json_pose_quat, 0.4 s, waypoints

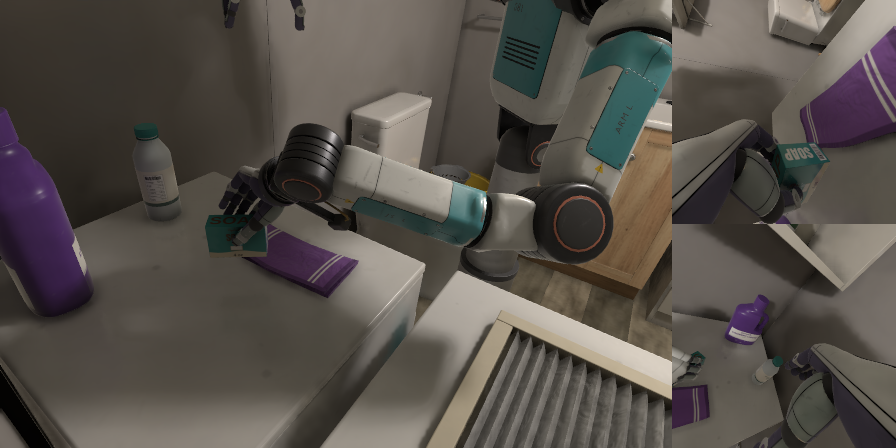R 535 -4 1224, 0 0 -100, 100 0 0, 93, tips 15 -10 122, 21 103 119, 4 105 123, -13 105 119, -28 101 98. L 587 191 949, 62 -5 -79, 8 100 0, 31, tips 15 -21 122, 21 -67 123, 4 -67 122, -12 -67 119, -28 -63 108. Camera 529 737 1309, -14 -82 -55, -99 15 4
{"right": {"position": [0.535, -0.004, 1.224], "rotation": [0.001, -0.707, -0.707, 0.001], "gripper": 0.093, "thumb": [0.015, -0.010, 0.122], "index": [0.021, 0.103, 0.119], "middle": [0.004, 0.105, 0.123], "ring": [-0.013, 0.105, 0.119], "little": [-0.028, 0.101, 0.098]}, "left": {"position": [0.587, 0.191, 0.949], "rotation": [0.327, 0.038, 0.944, -0.013], "gripper": 0.031, "thumb": [0.015, -0.021, 0.122], "index": [0.021, -0.067, 0.123], "middle": [0.004, -0.067, 0.122], "ring": [-0.012, -0.067, 0.119], "little": [-0.028, -0.063, 0.108]}}

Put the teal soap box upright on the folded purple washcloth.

{"right": {"rotation": [0.000, -0.707, -0.707, 0.000]}, "left": {"position": [0.508, 0.161, 0.923], "rotation": [0.326, 0.087, 0.941, -0.030], "gripper": 0.016, "thumb": [0.016, -0.035, 0.119], "index": [0.021, -0.059, 0.121], "middle": [0.004, -0.064, 0.122], "ring": [-0.012, -0.065, 0.119]}}
